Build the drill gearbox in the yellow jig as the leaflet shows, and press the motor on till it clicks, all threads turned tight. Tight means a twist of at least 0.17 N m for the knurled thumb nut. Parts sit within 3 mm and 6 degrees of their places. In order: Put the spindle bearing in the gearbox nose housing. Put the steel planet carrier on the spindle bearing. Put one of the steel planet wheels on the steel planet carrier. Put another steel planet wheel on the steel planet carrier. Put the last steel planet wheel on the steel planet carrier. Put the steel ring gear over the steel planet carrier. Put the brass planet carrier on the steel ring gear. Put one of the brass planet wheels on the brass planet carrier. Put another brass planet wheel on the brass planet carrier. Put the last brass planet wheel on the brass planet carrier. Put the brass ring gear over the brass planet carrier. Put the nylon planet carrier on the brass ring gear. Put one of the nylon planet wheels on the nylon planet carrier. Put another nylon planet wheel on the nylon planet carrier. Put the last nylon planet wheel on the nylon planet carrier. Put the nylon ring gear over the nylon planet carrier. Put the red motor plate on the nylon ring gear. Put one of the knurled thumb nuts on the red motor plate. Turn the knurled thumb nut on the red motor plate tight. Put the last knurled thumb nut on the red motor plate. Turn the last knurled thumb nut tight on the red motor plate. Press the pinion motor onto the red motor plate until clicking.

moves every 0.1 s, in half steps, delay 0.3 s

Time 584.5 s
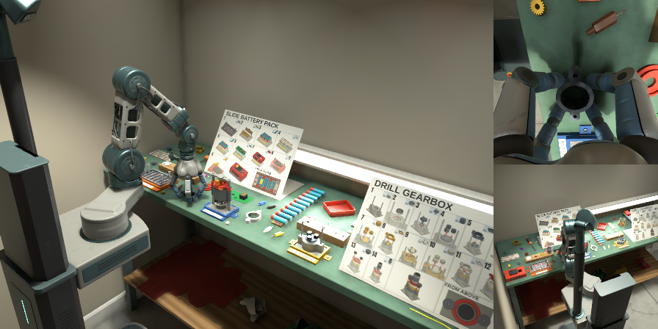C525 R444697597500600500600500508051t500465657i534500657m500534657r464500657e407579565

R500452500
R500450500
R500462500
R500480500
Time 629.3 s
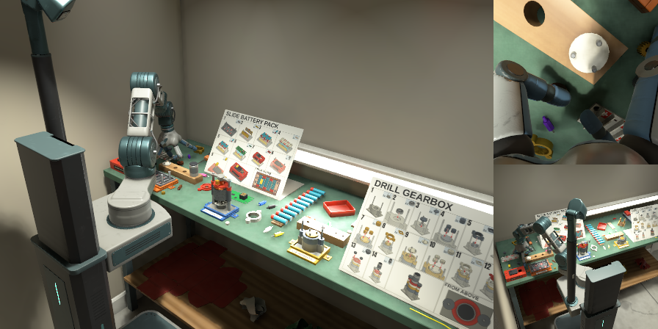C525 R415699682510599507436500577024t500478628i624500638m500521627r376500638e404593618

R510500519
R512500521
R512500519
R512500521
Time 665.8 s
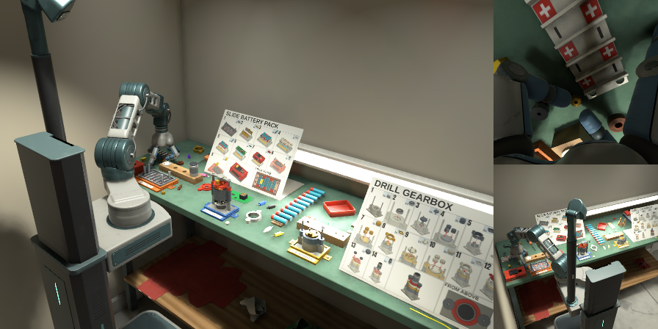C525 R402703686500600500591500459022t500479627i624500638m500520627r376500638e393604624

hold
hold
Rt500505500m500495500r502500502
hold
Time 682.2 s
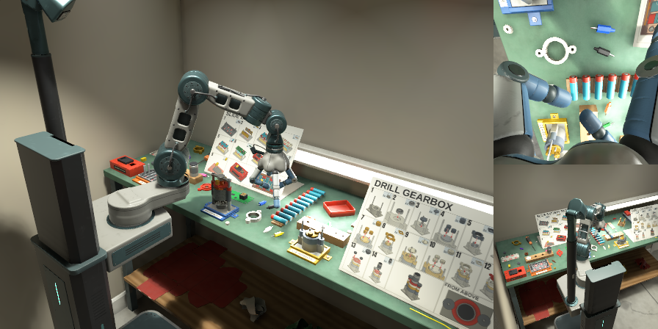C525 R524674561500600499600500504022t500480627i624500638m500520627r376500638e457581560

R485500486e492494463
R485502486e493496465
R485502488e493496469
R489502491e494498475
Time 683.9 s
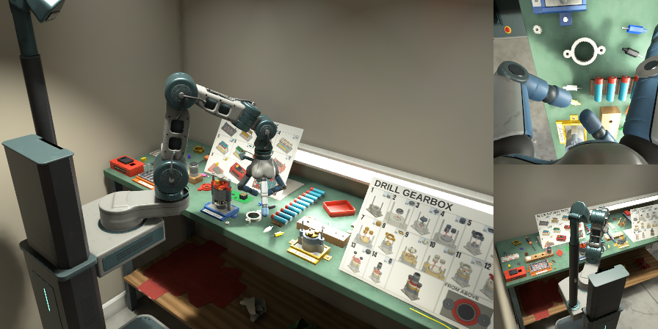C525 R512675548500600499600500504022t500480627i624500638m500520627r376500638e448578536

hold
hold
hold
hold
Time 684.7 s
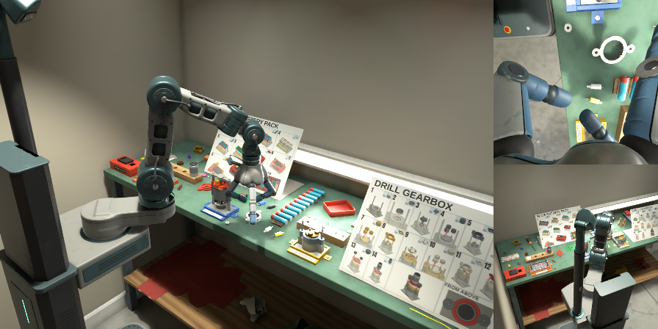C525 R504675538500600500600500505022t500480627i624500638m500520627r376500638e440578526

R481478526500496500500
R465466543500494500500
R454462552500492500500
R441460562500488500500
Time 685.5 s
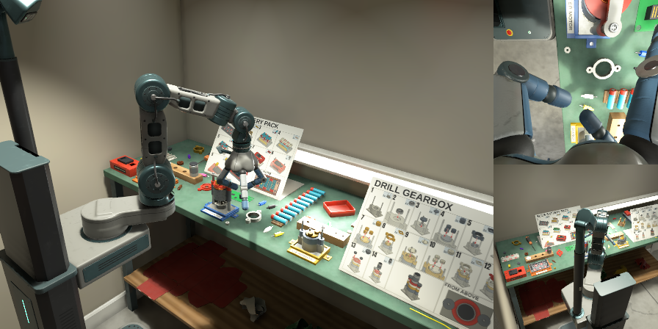C525 R494667549501600500599499511022t500480627i624500638m500520627r376500638e429577529

R411496567500470502500
R409508565500468502500
R407516563502466502500
R409524561502464502500
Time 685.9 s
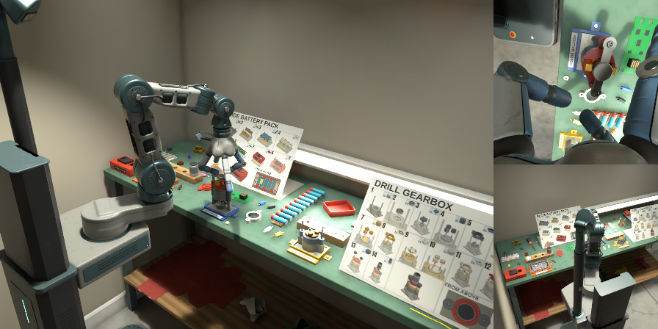C525 R477661564501600499596499527022t500480627i624500638m500520627r376500638e416578529

R411530559500462502500
R414536557500462500500
R418540556502462500500
R422542554502462502500
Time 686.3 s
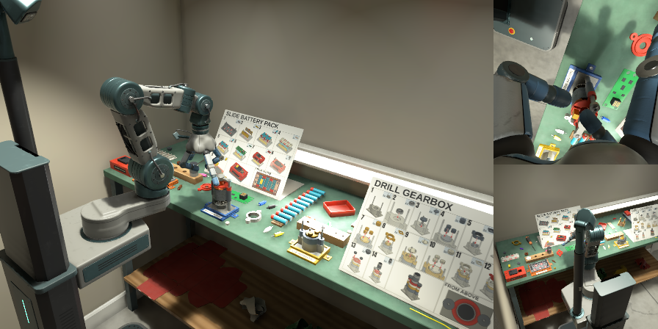C525 R457664577500600500587500550022t500480627i624500638m500520627r376500638e409580527

R428544551500460502500
R431546549500460502500
R435546548502462500500
R439544546502464500500
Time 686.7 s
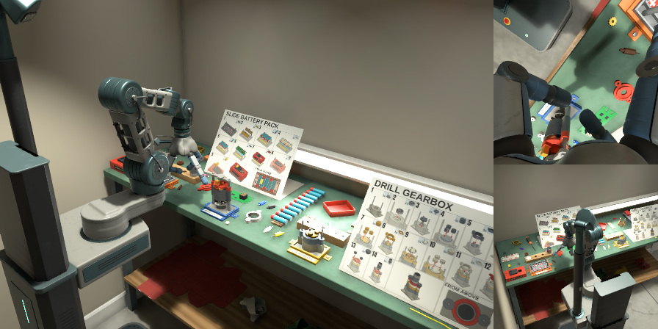C525 R440673589501600500570500572022t500480627i624500638m500520627r376500638e408580531

R445542543502464500500
R456536536502468502500
R465530527502474502500
R476520520502482500500
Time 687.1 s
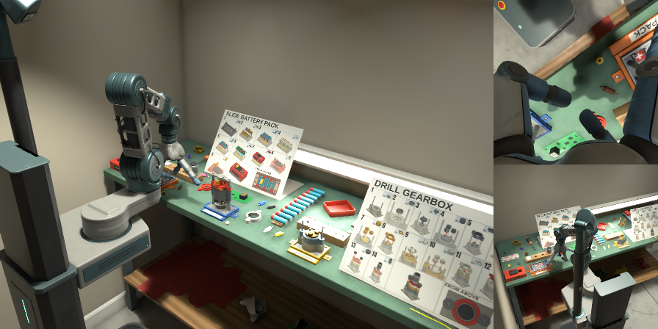C525 R426682599501600499547500588022t500480627i624500638m500520627r376500638e410578541

R482514514500488500500
R491508507500494500500
hold
hold
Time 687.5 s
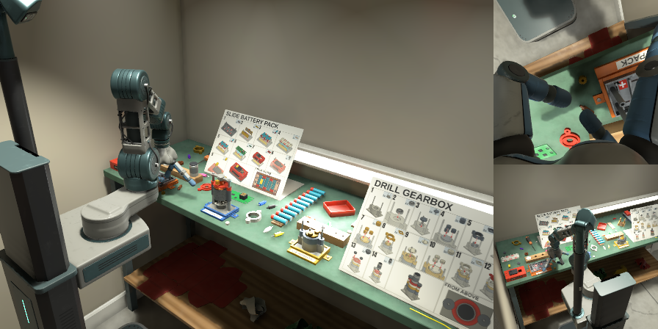C525 R418689605500600500529500596022t500480627i624500638m500520627r376500638e410577551

hold
R498518502500506498500
R496536504498512496500
R494546503498514496500
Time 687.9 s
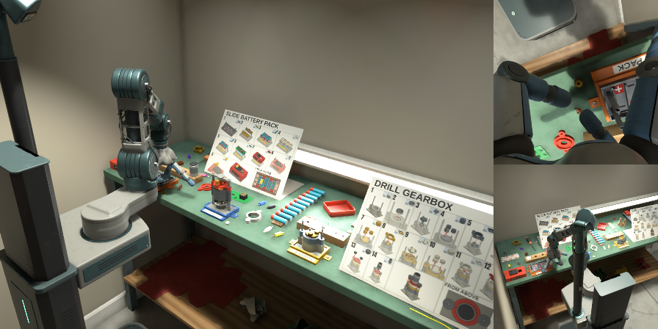C525 R417690606500600500526500596022t500480627i624500638m500520627r376500638e410577553

R496546504498514496500e505506547
R498538500500508498500e510506539
R500530500e509506529
R498524500e508506523
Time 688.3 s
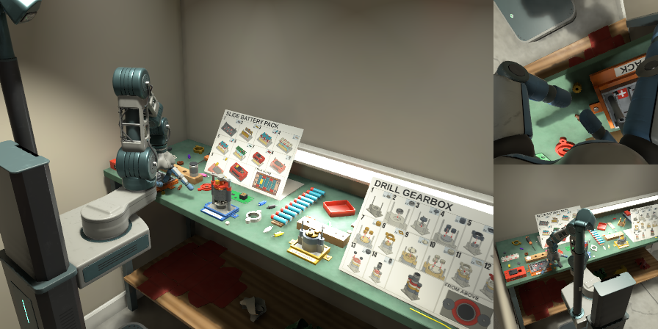C525 R416696607502600499533500594022t500480627i624500638m500520627r376500638e409578559

R498520500
R500512500
hold
hold
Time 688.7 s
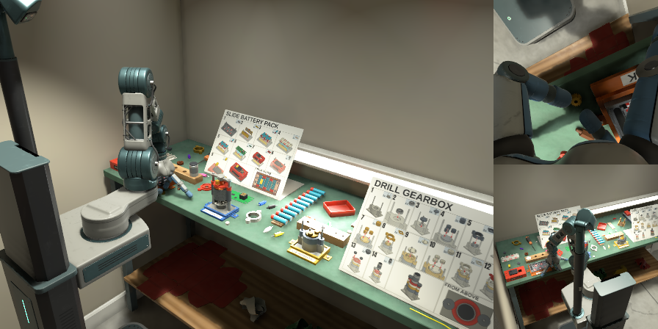C525 R416703607503600498536500593022t500480627i624500638m500520627r376500638e411579567

hold
Rt500505500m500495500
hold
Rt500505500m500495500
Rt500505500m500495500
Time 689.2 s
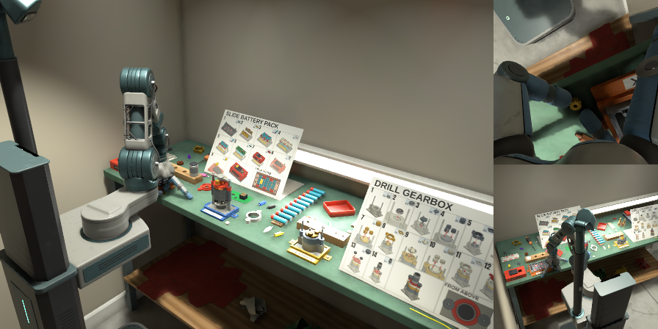C525 R416705607503600499536500593022t500480627i624500638m500520627r376500638e411579568

Rt500505500m500495500
Rt500505500m500495500
Rt500500499m500499499
Rt500501498i498500502m500498497r502500502
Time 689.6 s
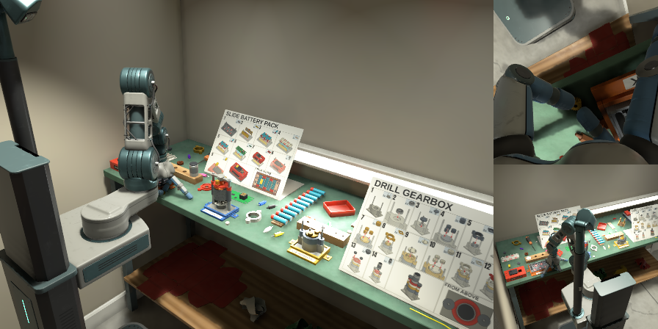C525 R416705607503600499536500593010t500486628i624500638m500515627r376500638e411579568

Ri494500505m500497496r506500505
Rt500502499i493500506r507500506
R500496500i493500506m500497498r507500506
R500488500i493500505
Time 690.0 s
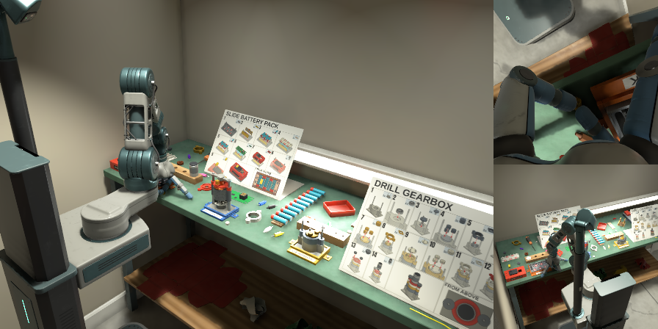C525 R416705607503600499536500593006t500488627i624500638m500512627r376500638e411579568

R500482500i493500505r507500505
R500480500t500502498i493500505r507500505e508496479
R502474502502502502500i493500505r507500505e515496471
R502466500501500506500i493500505r507500505e520496460
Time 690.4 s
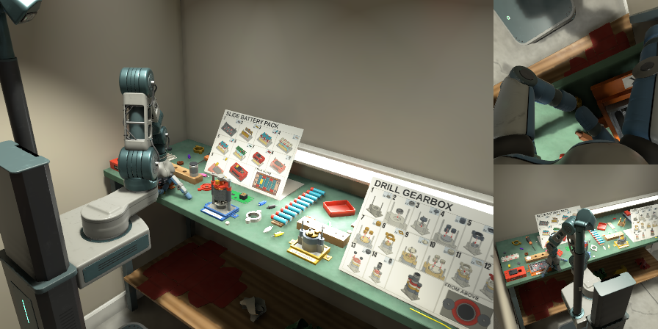C525 R416704607503600499536500593005t500488628i617500644m500512627r382500643e411579567

R500452500501500506500i495500503r507500505e521496448
R500440498e520494442
R500448498i499500500r502500501
R500474500i498500501r499500499
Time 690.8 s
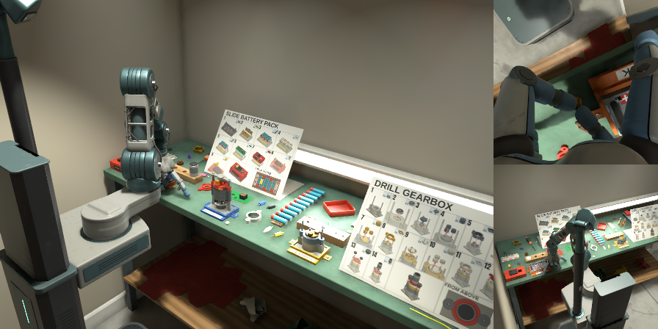C525 R416698607502600500536500593005t500488627i608500650m500512627r390500649e413578560

R500494502
Ri497500502r501500500
hold
R500498498r503500502
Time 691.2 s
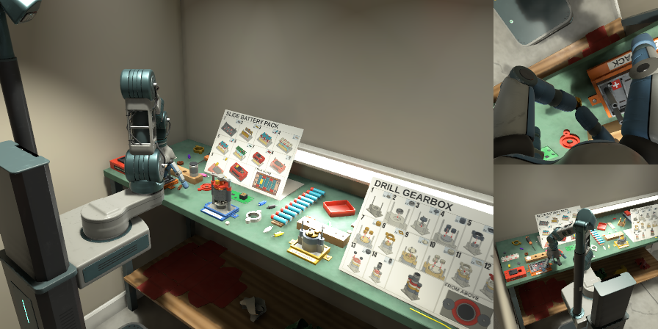C525 R416688607500600500536500593005t500488627i605500652m500512627r394500652e416577551

R509492495500506500500r503500502
R522482486500512500500
R537468476500520500500i501500499
R550458465500526500500
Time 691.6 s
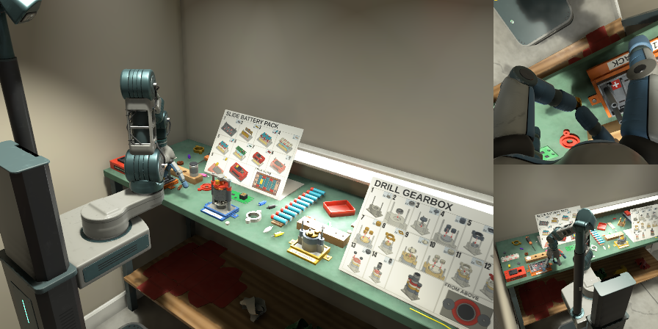C525 R416688607500600500536500593005t500488627i603500654m500512627r395500652e416577551

R561452454500528500500
R572450447500528500500i499500500
R577452440500526500500
R577456438498522500500
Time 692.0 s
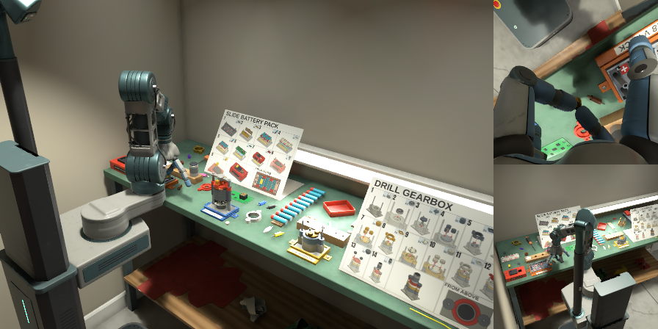C525 R423682602500600500548500587005t500488627i603500653m500512627r397500653e417577542

R577460434498516500500
R579464434498512500500
R579468432498510500500
R580474430498508500500
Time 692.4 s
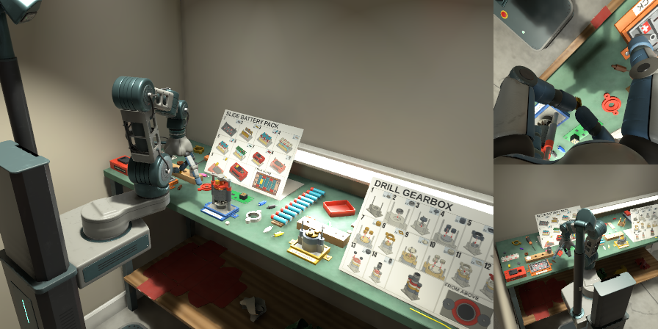C525 R438672590500600501564500577005t500488627i602500653m500512627r397500654e418579527

R580478430
R580482428500502498500
R582486430
R582488430
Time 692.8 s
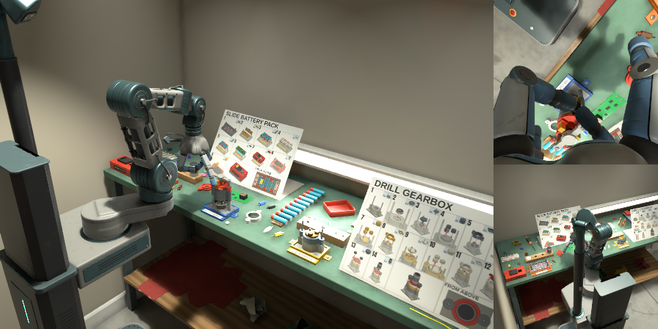C525 R455665576499600500569500572005t500488627i602500653m500512627r397500654e417579518

R582492430498498500500
R584494430
R586498430
R585500432498498498500
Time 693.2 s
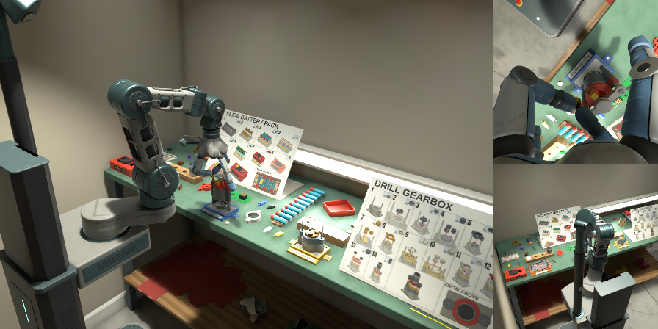C525 R472662561500600501570500571005t500488627i602500653m500512627r397500654e419578515

R587504437
R589506439
R593510441500502498500
R592512443
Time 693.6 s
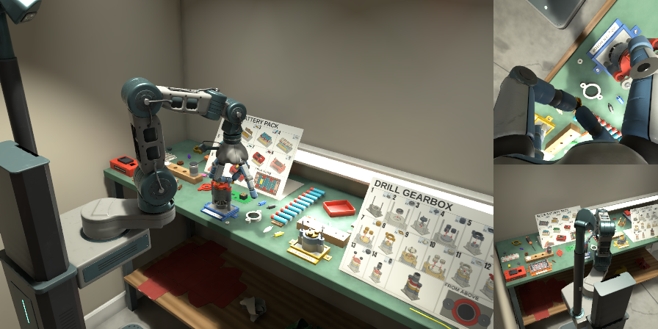C525 R490661546499600500569500573005t500488627i602500653m500512627r397500654e428577516

R594514447500504498500
R596514450498508498500
R597516454498510498500
R599518460500512498500
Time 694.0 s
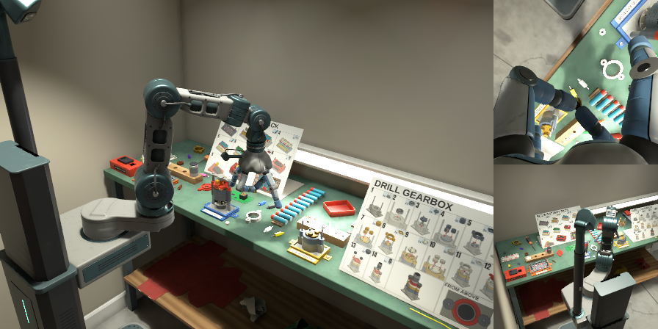C525 R509663534499600500569500572005t500488627i602500653m500512627r397500654e442578516

R598520466500516498500
R593518471500518498500
R581516478498516498500
R568514485498516498500
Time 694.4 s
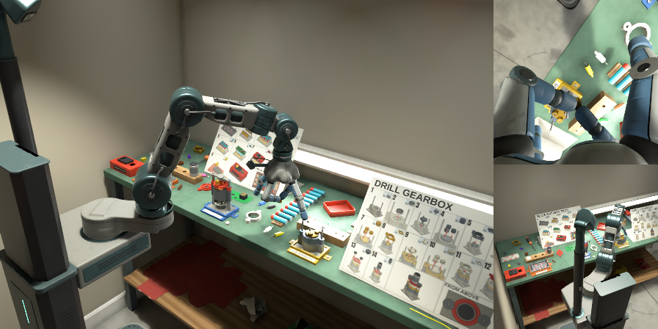C525 R529666523499600500573501568005t500488627i602500653m500512627r397500654e460584515

R551510493500512498500
R537508496500510498500
R518504498
hold
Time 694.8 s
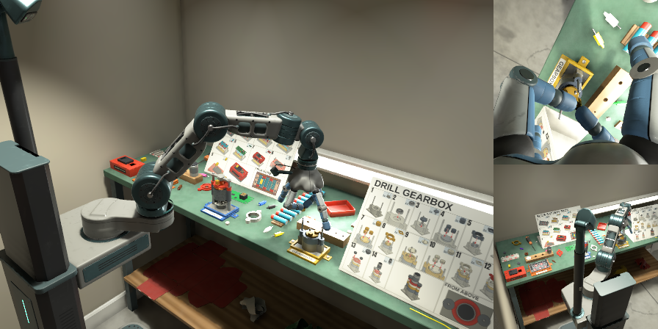C525 R546670518499600500581501559005t500488627i602500653m500512627r397500654e475595514

hold
R500498500500500498500
hold
hold
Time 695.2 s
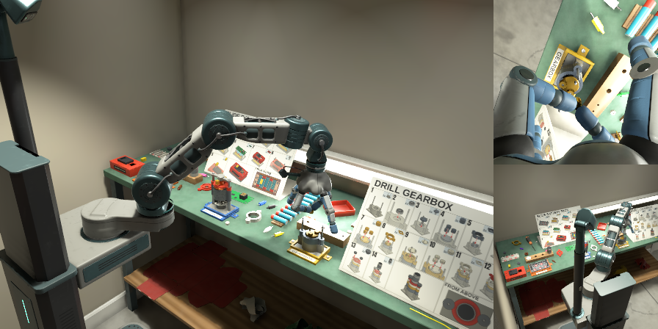C525 R551671517499600500584501555005t500488627i602500653m500512627r397500654e480600514

R502518500
R504536500
R504544500
R502542500
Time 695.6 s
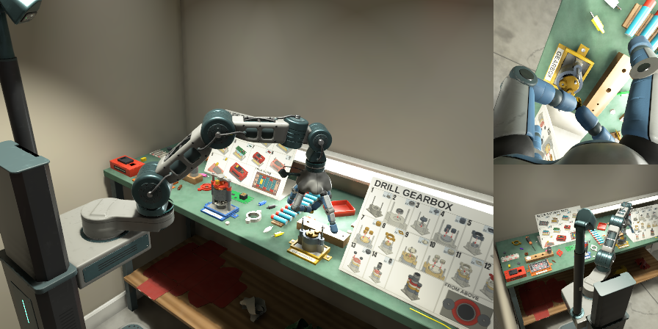C525 R551671517500600500584500555005t500488627i602500653m500512627r397500654e479599514

R500538500
R500530500
R500516500
hold
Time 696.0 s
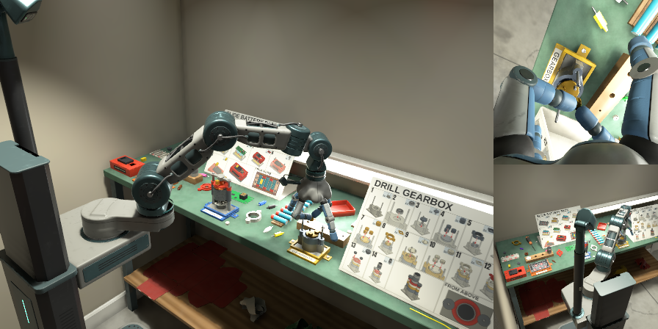C525 R552679517500600500584500555005t500488627i602500653m500512627r397500654e481601514

hold
R498502500
R498504500
R498506500
